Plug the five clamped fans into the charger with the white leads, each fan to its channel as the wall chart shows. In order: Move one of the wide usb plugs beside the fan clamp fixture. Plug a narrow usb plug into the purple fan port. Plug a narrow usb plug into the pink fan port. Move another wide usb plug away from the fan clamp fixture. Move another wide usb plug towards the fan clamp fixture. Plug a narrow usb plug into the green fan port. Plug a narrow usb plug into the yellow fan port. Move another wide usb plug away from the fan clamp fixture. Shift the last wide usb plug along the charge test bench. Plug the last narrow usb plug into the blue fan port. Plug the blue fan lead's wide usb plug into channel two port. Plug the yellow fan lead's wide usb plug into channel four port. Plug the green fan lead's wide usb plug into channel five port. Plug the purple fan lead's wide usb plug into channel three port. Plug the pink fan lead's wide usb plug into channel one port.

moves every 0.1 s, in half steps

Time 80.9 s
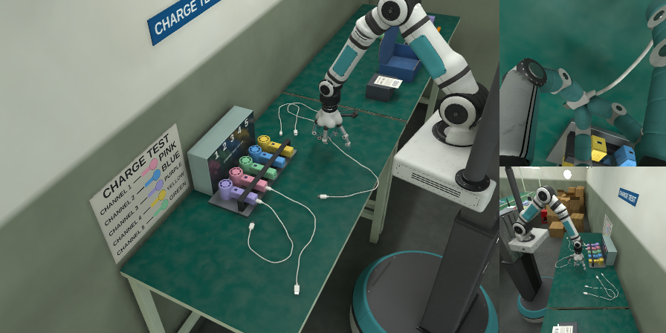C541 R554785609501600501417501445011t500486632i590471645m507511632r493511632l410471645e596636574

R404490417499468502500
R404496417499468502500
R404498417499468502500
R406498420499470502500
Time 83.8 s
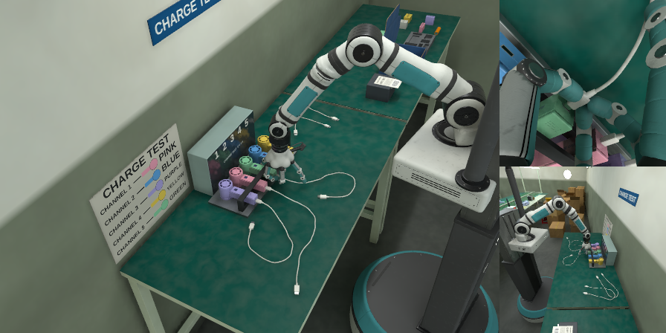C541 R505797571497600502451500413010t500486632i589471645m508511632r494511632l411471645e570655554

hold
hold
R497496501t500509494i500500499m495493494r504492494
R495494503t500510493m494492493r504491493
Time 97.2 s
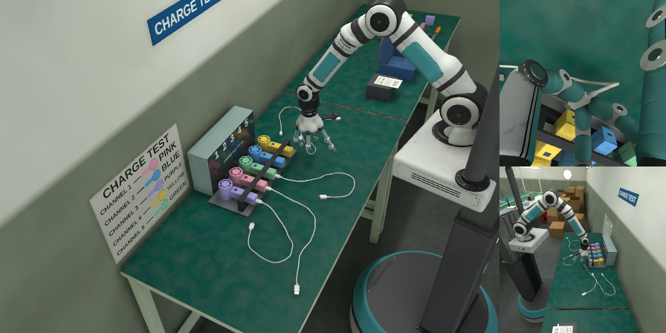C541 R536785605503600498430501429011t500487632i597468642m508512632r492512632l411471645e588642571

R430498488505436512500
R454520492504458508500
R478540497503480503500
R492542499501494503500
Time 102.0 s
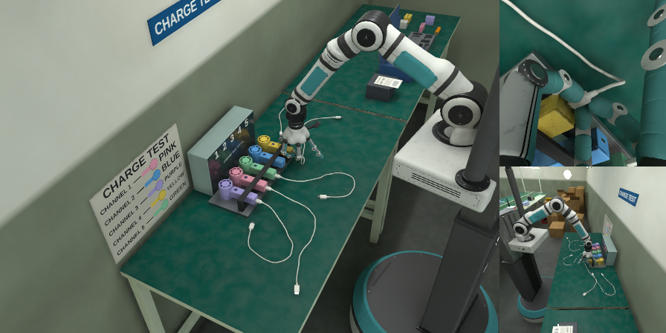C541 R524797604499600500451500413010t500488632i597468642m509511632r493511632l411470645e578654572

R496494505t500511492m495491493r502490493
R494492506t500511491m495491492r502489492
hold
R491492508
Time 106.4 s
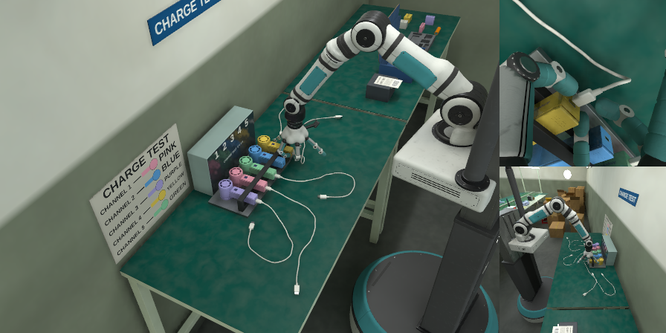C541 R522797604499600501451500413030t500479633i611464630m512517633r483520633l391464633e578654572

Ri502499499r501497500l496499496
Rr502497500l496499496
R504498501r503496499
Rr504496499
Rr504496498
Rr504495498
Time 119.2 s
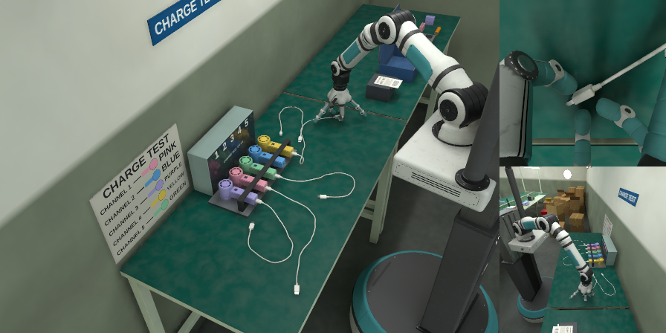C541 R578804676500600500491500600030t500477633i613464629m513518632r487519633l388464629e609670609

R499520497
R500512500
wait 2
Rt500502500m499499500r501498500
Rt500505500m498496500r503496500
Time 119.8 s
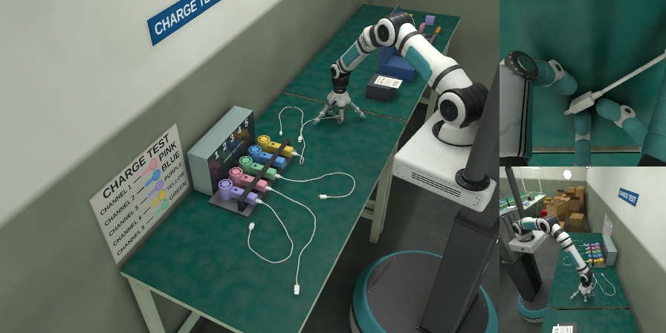C541 R578806676500600500491500600029t500477633i613464629m513518632r487518633l388464629e609672610

Rt500505500r503496500
Rt500505500m497496500r503496500
Rt500505500m497496500r503496500
Rt500505500m497496500r503496500
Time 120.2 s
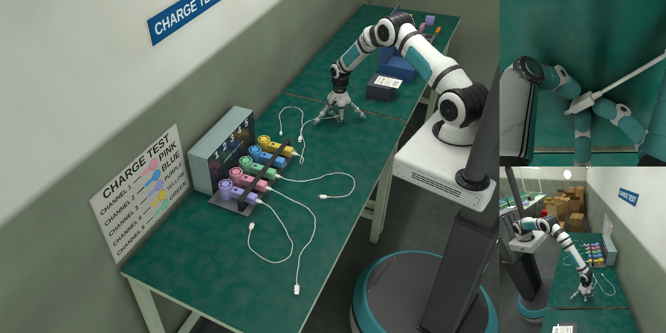C541 R578806676500600500491500600017t500484633i613464629m510514632r490514633l388464629e609672610

Rt500505500m497496500r503496500
Rt500505500m497496500r503496500
Rt500503500m497496500r503496500
Rt500501499m499499499r501499499
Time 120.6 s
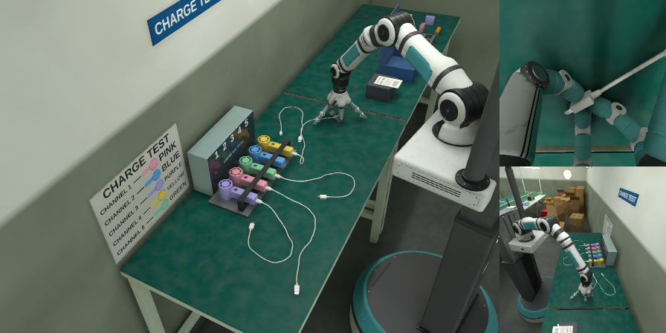C541 R578806676500600500491500600009t500488634i613464629m508510634r493510634l388464629e609672610

Rt500503497i496501504m498498497r502497497l504501503
Rt500504496i494502505l506502505
R501498498t500505497m498497497l506502505
R501492498t500504498i494502505r502497498l506502505
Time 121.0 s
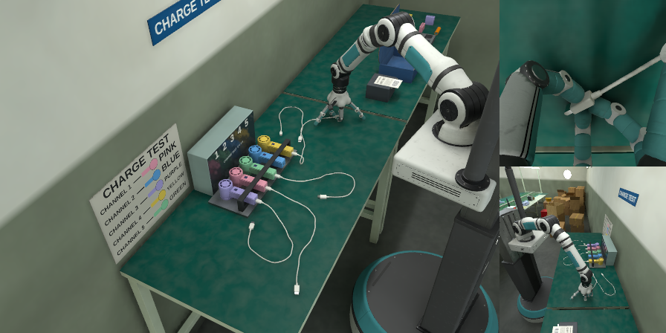C541 R578806676500600500491500600008t500489632i608465633m507510632r493510633l392465633e609672610

R501488498i494502505l506502505
R501482498i494502505l506502504
R502478501i494502504l506502504
R502470501l507502504
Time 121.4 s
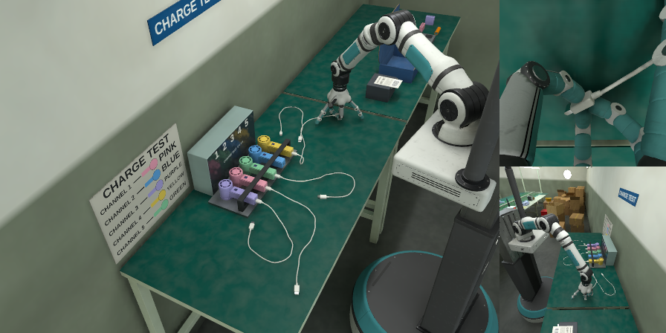C541 R578803676500600500491500600008t500489633i602467639m507510632r493510633l399467638e609670609

R501470498
R501478498i496501502r502496497l505502503
hold
Ri495501503l503501502
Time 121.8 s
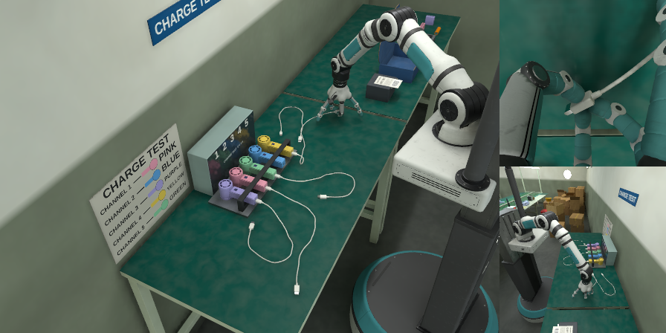C541 R578799676500600500491500600008t500489633i597469641m507510632r493510633l405469642e609667608

hold
R503498497500498500500t500504497m498496498
R520498490500494500500t500507495m497494496r504494495
R537498482500488500500i498501501m496494495l502500501
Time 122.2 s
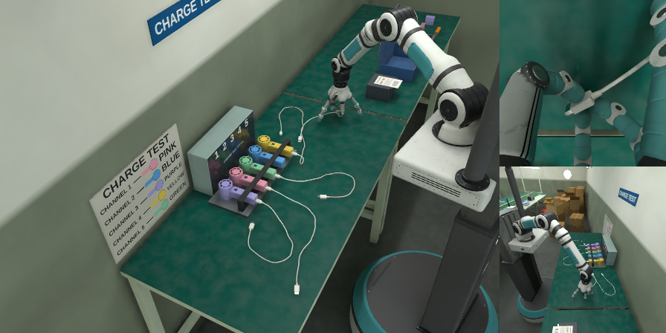C541 R579799675500600500489500599007t500489632i594469643m507510633r493510633l407470643e610666608

R552498476498482499500i498501501m496494495r504493495l503501501
R559498473498480499500i497501501
R562500471500480500500i497501501r504494495l502501501
R562498471500480500500
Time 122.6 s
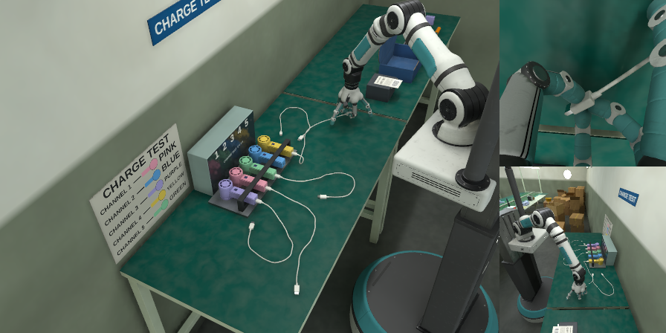C541 R591800670500600499476501597007t500489632i591471644m507510632r493509633l410471644e615660608

R561498473500480500500
R561498473500482500500
R562498471500482500500
R560500471500482500500
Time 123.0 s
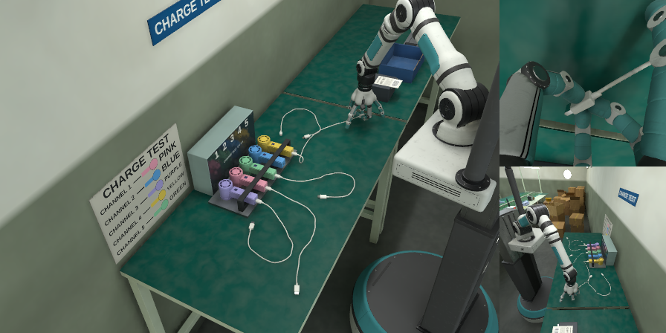C541 R604799664500600499462500593007t500489632i590471645m507510632r493509633l410471645e622655607

R550506476501484498500
R540514481501488498500
R522522490
R508528496
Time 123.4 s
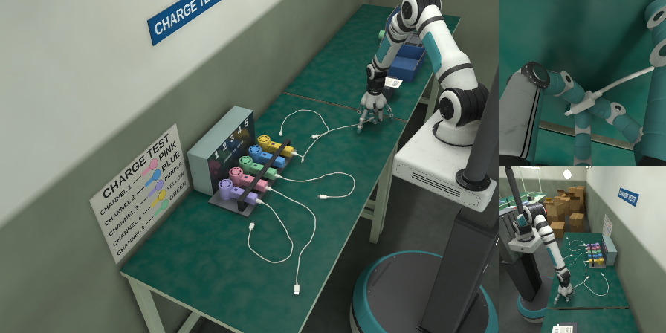C541 R612803661500600500454500589007t500489632i590471645m507510632r493509633l410471645e626654607

R501518498
hold
hold
hold
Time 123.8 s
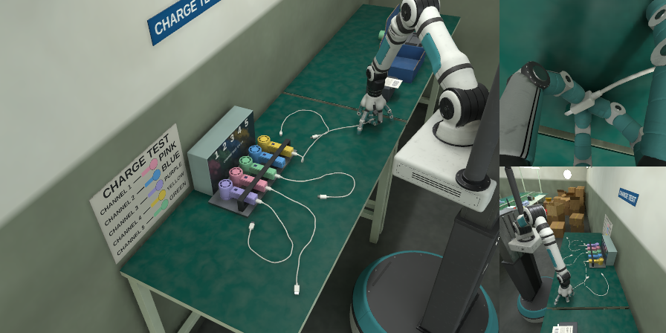C541 R612804661500600499454501589007t500489632i591470644m507510632r493509633l409471644e625655608

R490484497500496500500
R482460496500492500500
R471434497500488500500
R468416496500486500500
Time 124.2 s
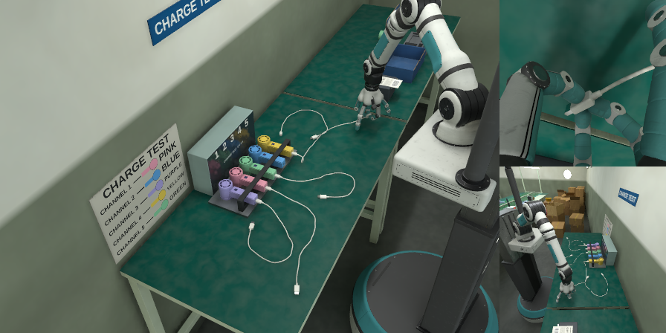C541 R608795661501600499448501586007t500489632i590471645m507510632r493509633l410471645e624651605

R463408499498486499500
R463408499498486499500
R463410499497484501500
R465410497499484502500
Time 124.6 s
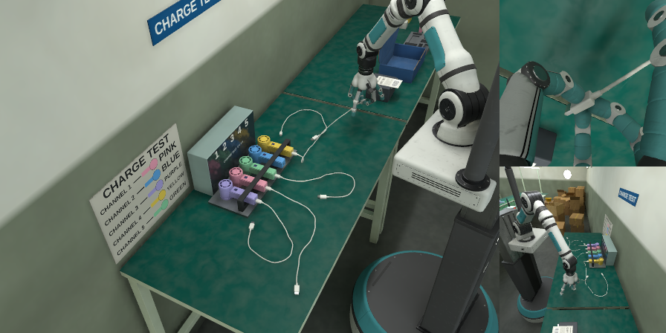C541 R600775661501600498439502579007t500489632i590471645m507510632r493509633l410471645e623640596

R465410499500486500500
R463410499500486500500
R463410499500486500500
R465410497500486500500
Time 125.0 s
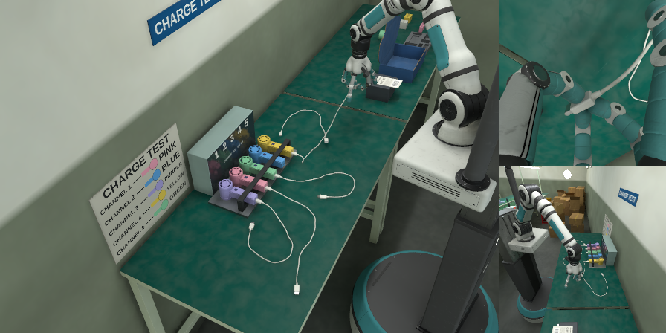C541 R592756661501600499431502572007t500489632i590471645m507510632r493509633l410471645e622632587

R467412498500486500500
R467416498501486503500
R473434500501490503500
R484456499500492500500
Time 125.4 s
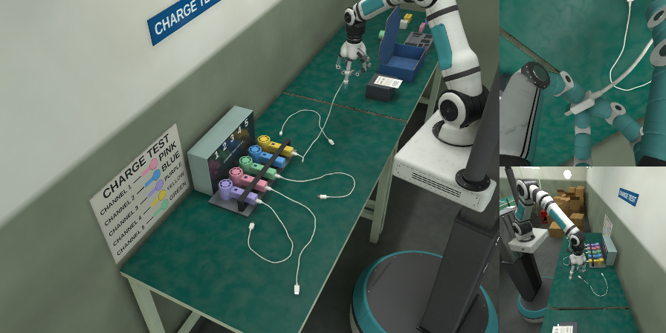C541 R585741660500600500425500566007t500489632i590471645m507510632r493509633l410471645e622627580

R492478499500496500500
hold
hold
hold
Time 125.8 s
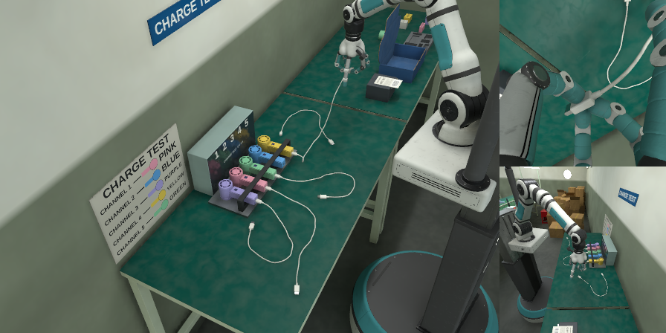C541 R584739661500600500424500565007t500489632i590471645m507510632r493509633l410471645e622627580

hold
hold
R503498476498504499500
R505498451496510499500
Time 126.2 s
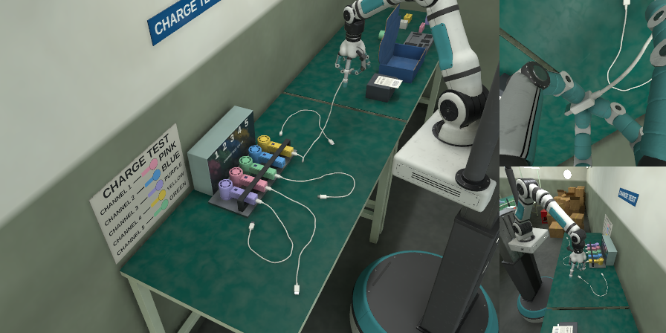C541 R585739657501600499426501567007t500489632i590471645m507510632r493509633l410471645e622626579

R503496423496514499500
R504496407495518496500
R505496399493518496500
R505498399493518496500
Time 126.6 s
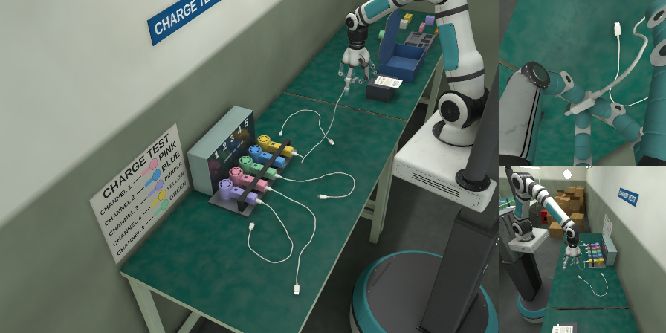C541 R585739638503600495435505576007t500489632i590471645m507510632r493509633l410471645e625620568

R505498399495518496500
R505496399495516494500
R505496399495514494500
R505498399497514495500
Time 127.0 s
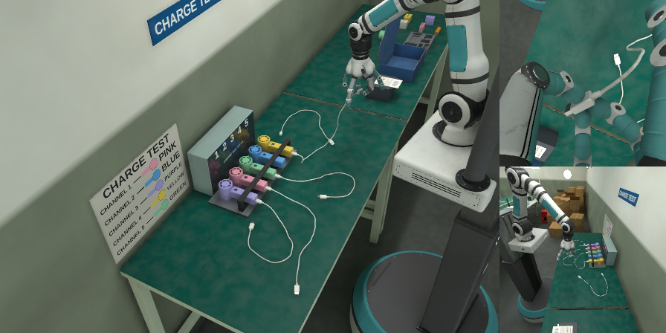C541 R586738616506600493444509583007t500489632i590471645m507510632r493509633l410471645e629615556

R505498399499512497500
R505496397499510497500
R505496397499508497500
R507498399501508498500
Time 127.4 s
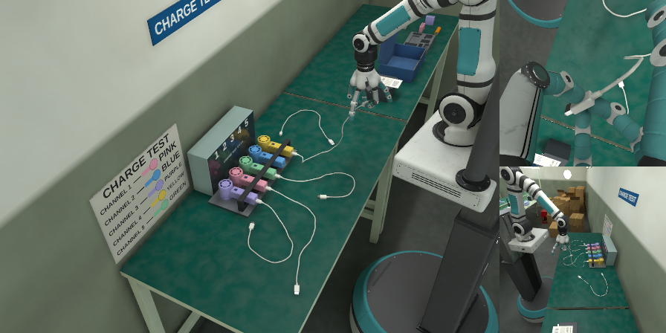C541 R587738594508599493451510587007t500489632i590471645m507510632r493509633l410471645e635612543

R507498399
R505500403500502500500
R511512424501502498500
R518526455499504497500
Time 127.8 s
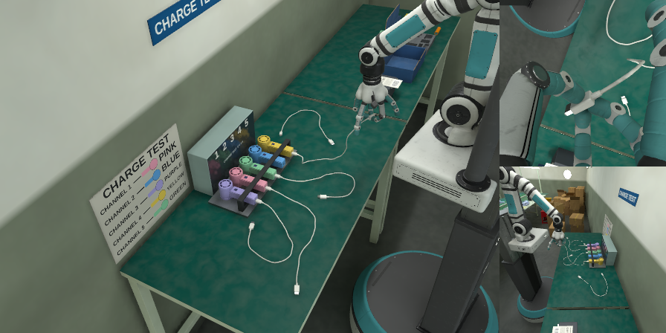C541 R588740576509599495453509588007t500489632i590471645m507510632r493509633l410471645e644611533

R522540503496508499500
R522548543494510498500
R524552562492510498500
R524552564494510498500
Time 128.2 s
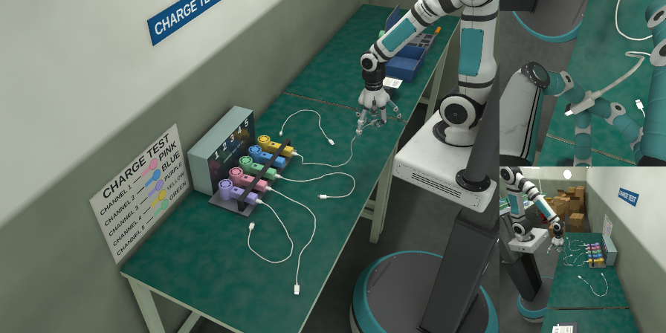C541 R593750584510599489460514591007t500489632i590471645m507510632r493509633l410471645e636612541

R526550563496508499500
R527550561498506499500
R527550561500506500500
R525550560501506503500
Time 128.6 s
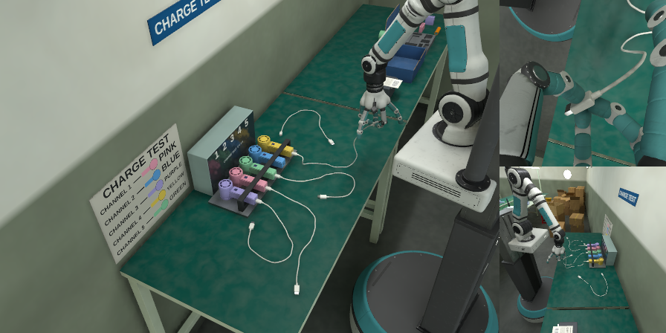C541 R598761597509599487465516592007t500489632i590471645m507510632r493509633l410471645e627615556

R525550560501504503500
R527550561501504503500
R527550561503504503500
R527550559505502504500i499500501m497493495l501500501
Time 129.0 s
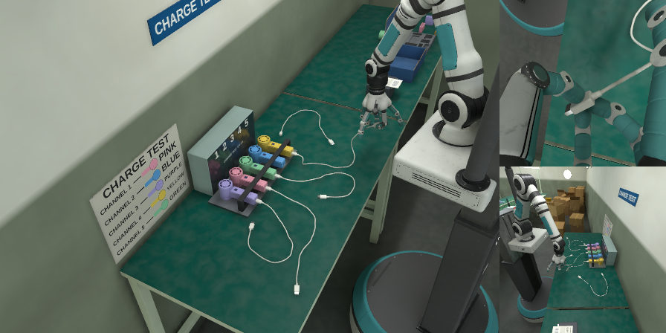C541 R604773610506599487467515593007t500489632i590471645m507510632r493509633l410471645e624622571

R526550558505500504500
R526550558505500504500
R526550558507500504500
R526550558507500504500
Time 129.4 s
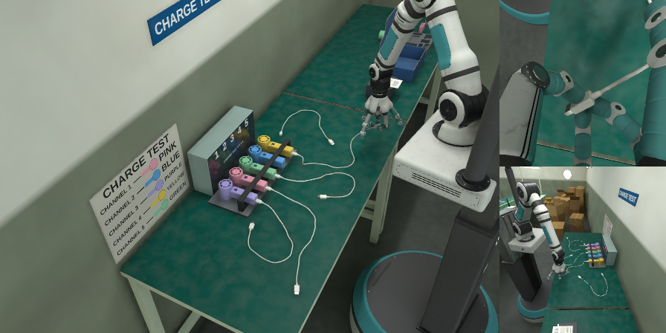C541 R609784623503599490467510594007t500489632i589471645m507510632r493509633l411471645e623630584

R526550558509498505500
R526550558510498503500
R526548557510496503500
R525548554510496503500
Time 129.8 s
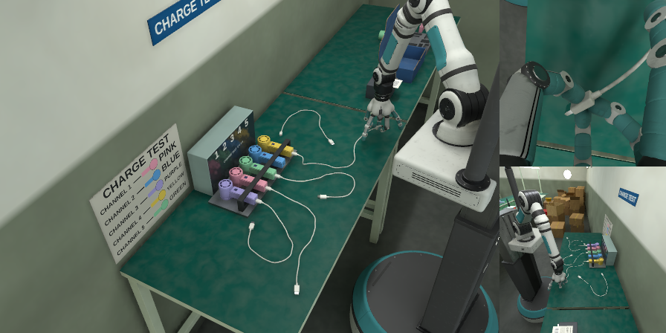C541 R614795635501600496465504593007t500489632i589471645m507510632r493509633l411471645e625639595

R520544544510498503500
R516538530
R508534515504498499500t500507495m496494495
R503530505
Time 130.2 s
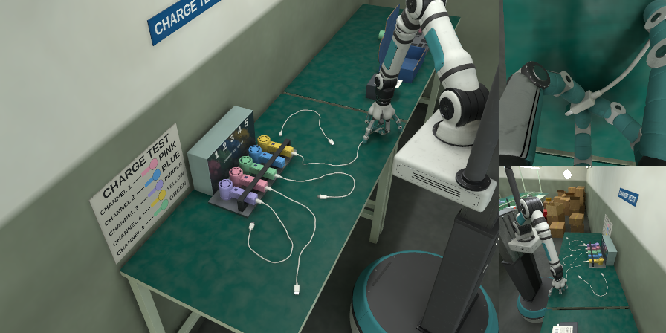C541 R616804641500600499463501593007t500489632i589471645m507510632r493509633l411471645e626646602

R500518500502500501500
hold
hold
hold
Rt500504498i500501500m498497498r502497498
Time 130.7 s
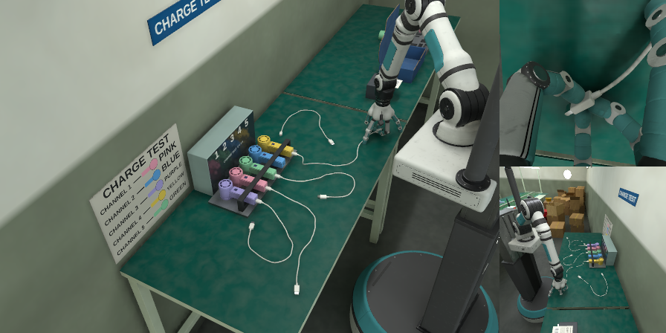C541 R616804642500600499464501593007t500489632i590469645m507510632r493509633l410470645e626648603

Rt500501500i499500500m500499500r500499500l501500500
Rt500499500i499500500m500501500r500501500l500501500
Ri500500501m501501499r499501499l500501500
Rt500499499m501501499l500500501
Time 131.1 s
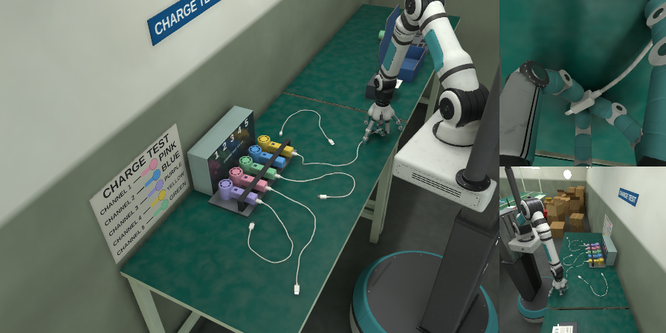C541 R616804642500600499464501593010t500488633i590469645m508511633r493511633l410469644e626648603

Rt500499499i500501501r499501499
Rt500494500i501501499m503504500r497504500l499500500
Rt500490500i508499495m505506500r494507500l489498494
Rt500490500i517497489m506508500r494508500l482496488
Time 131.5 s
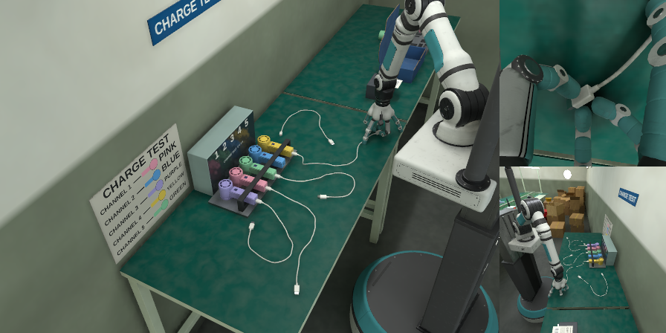C541 R616804642500600499464501593022t500480632i593468643m511515632r489516632l405468643e626648603

Ri517497489m504505500r496505500l480496486
Ri517497488l485497488
Ri511497491l492497492
Ri506498495l497498497
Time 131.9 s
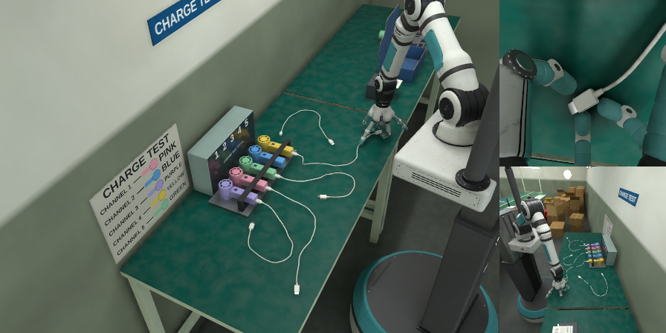C541 R616805642500600500464500593031t500476632i613464629m514519632r486519632l388464630e626648604

Ri501499499
hold
hold
hold
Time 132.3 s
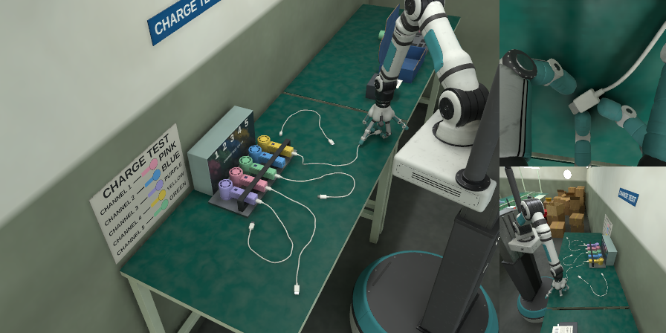C541 R616805642500600500464500593032t500476632i613464629m514519632r486519632l387463629e626648604

hold
hold
hold
hold
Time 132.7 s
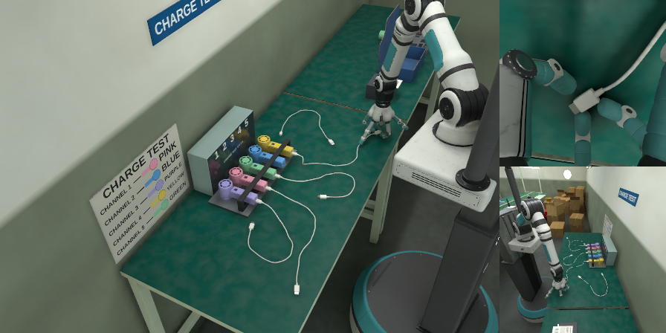C541 R616805642500600500464500593032t500476632i613464629m514519632r486519632l387463629e626648604

R501478498
R497458497500496500500t500501500m499499500r500499500
R478456495500476500500t500502499i499500501m499499499r501498499l501501501
R456468492498454499500t500501500i499500500m499500500r500499500l500501500
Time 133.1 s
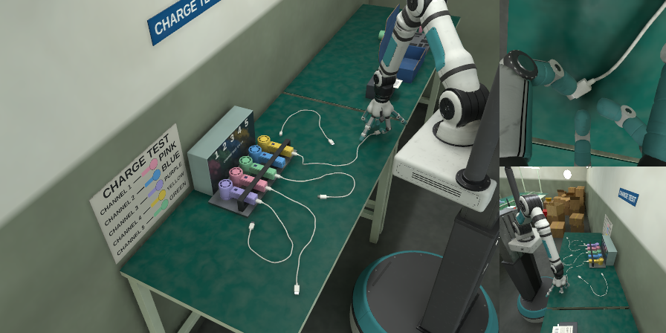C541 R613798641500600500453500588030t500477632i613464629m514518632r487518632l388464630e626644600

R435476494498436499500l500500499
R423482492500426500500i501500499m500500501
R418486489500420500500i504499496l499499499
R418486489499418502500i504499496l499500500
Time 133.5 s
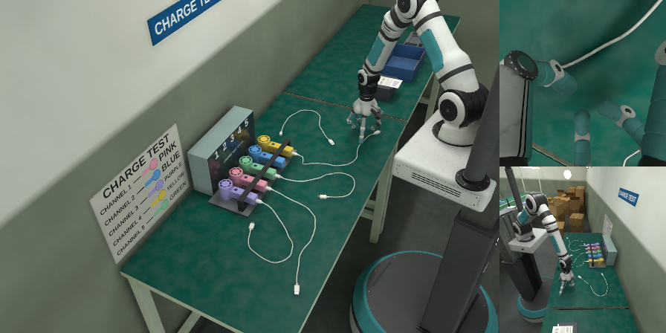C541 R596795640501600499413501550030t500477632i610464632m513519633r486518632l387463628e617642596

R417484491499420502500l500500501
R417484491499420502500i504499496l501500501
R417488491500422500500i504498496
R419492491502428501500
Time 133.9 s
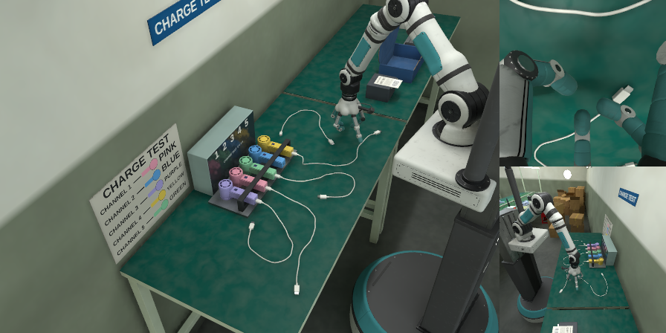C541 R578792638501600499400501494030t500477632i612464630m513519633r486518632l389464631e609643592

R425504491501444503500i503499497l498500498
R433514492499462502500i500500499
R449522494499482502500
R466522495i501500499l497499497
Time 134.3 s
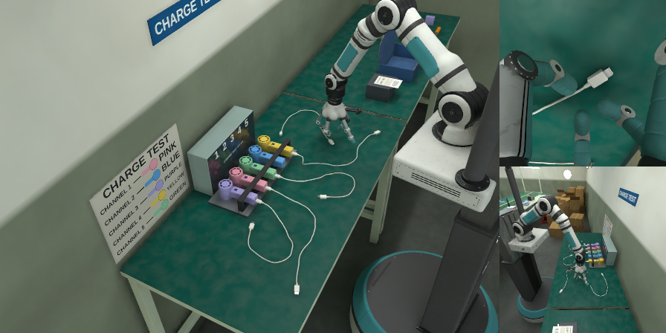C541 R565795637500600500405500470030t500477632i610464632m513519633r486518632l389464631e601648591

R484512497i502499498
Ri502499498
Ri504499496
hold
